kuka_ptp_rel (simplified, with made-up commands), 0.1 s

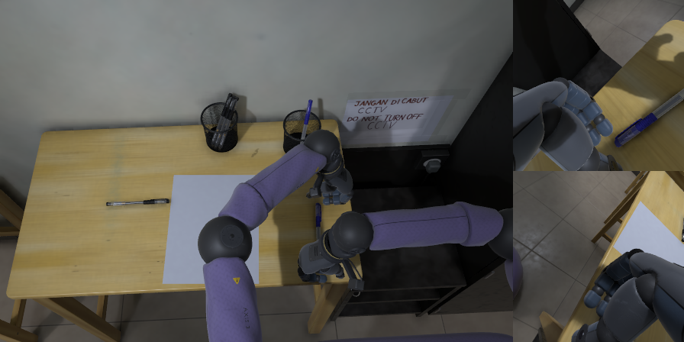R joints 110 -1 -88 92 90 -75 9, 451 102 61, -4 -34 -94, 9 94 -34, 19, tips 17 2 105, 26 36 98, 7 36 98. L joints 118 12 -108 63 -61 68 130, 641 66 38, 3 33 -94, 7 94 34, 22, tips 14 0 105, 26 -38 100, 7 -38 100. Torso joints 136. Camera 168 247 1012, 50 -2 -87, -5 -100 -1

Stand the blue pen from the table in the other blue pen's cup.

L: PTP_REL {A1 0.03, A2 0.38, A3 -0.24, A4 1.57, A5 -0.36, A6 -0.80, A7 1.00}
L: GRIP(21.5)
